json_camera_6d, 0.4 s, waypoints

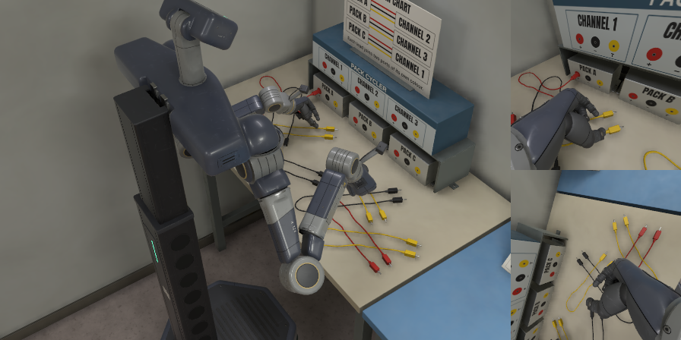R 309 3 1760, 8 -31 95, 53 82 22, 13, tips 15 27 124, 15 66 125, 6 44 75, -10 40 66, -22 39 60. L 211 -170 2121, 62 66 43, -19 65 -73, 13, tips 15 -27 124, 15 -67 126, 7 -43 74, -10 -40 66, -21 -39 60. Base. Camera 2266, -6 -72 -69
{"right": {"position": [0.309, 0.003, 1.760], "rotation": [0.847, -0.480, -0.229, 0.526, 0.821, 0.222], "gripper": 0.013, "thumb": [0.015, 0.027, 0.124], "index": [0.015, 0.066, 0.125], "middle": [0.006, 0.044, 0.075], "ring": [-0.010, 0.040, 0.066], "little": [-0.022, 0.039, 0.060]}, "left": {"position": [0.211, -0.170, 2.121], "rotation": [0.762, -0.371, -0.531, -0.191, 0.655, -0.731], "gripper": 0.013, "thumb": [0.015, -0.027, 0.124], "index": [0.015, -0.067, 0.126], "middle": [0.007, -0.043, 0.074], "ring": [-0.010, -0.040, 0.066], "little": [-0.021, -0.039, 0.060]}, "base": [0.000, 0.000, 0.000]}

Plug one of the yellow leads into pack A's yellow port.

{"right": {"position": [0.309, 0.003, 1.760], "rotation": [0.845, -0.483, -0.229, 0.528, 0.820, 0.220], "gripper": 0.013, "thumb": [0.015, 0.027, 0.124], "index": [0.015, 0.067, 0.126], "middle": [0.006, 0.044, 0.074], "ring": [-0.010, 0.040, 0.067], "little": [-0.021, 0.039, 0.060]}, "left": {"position": [0.216, -0.148, 2.120], "rotation": [0.747, -0.316, -0.584, -0.255, 0.676, -0.692], "gripper": 0.013, "thumb": [0.015, -0.027, 0.124], "index": [0.014, -0.068, 0.125], "middle": [0.007, -0.043, 0.073], "ring": [-0.010, -0.040, 0.065], "little": [-0.022, -0.039, 0.059]}, "base": [0.000, 0.000, 0.000]}
